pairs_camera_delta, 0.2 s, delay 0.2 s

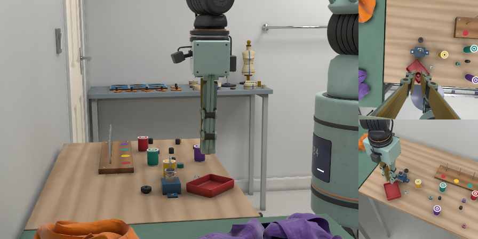R 68 55 1159, 0 98 19, -4 -19 98, 16. Camera 389, -1 -98 -19

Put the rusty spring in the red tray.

position x=+10 y=+27 z=+6 rotation rx=+0.0 ry=+0.9 rz=-0.6 grip=-3
